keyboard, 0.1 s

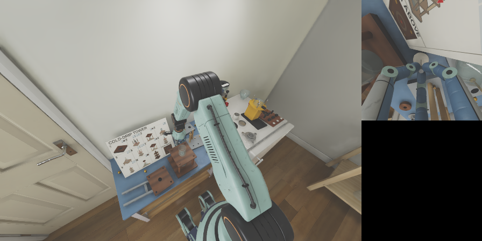R -11 747 487, 0 100 0, 39 0 92, 5, tips 0 -12 146, 8 5 146, -10 5 146. Base. Camera 811, 0 73 69, 100 0 0

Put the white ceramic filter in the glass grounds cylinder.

> r22 s1 x5
